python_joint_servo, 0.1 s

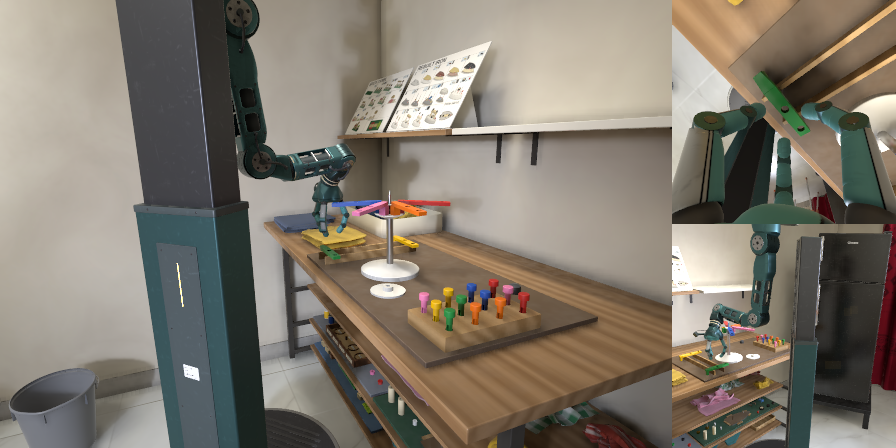R joints 35 -1 98 40 -105 83, 344 -105 116, 0 0 -100, -35 -94 0, 50, tips 0 -34 152, 28 16 153, -30 17 153. Torso joints 838. Base. Camera -741 -651 401, 88 42 -21, 43 -90 -3
arm.servo_j([0.619, -0.012, 1.703, 0.694, -1.835, 1.445])
arm.gripper.move(0.050)
arm.move_thumb(0.000, -0.034, 0.152)
arm.move_index(0.028, 0.016, 0.153)
arm.move_middle(-0.030, 0.017, 0.153)
torso.move(0.838)
base.move(0.000, 0.000, 0.000)

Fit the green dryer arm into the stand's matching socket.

arm.servo_j([0.575, -0.026, 1.632, 0.674, -1.801, 1.347])
arm.move_thumb(0.000, -0.034, 0.153)
arm.move_index(0.028, 0.017, 0.153)
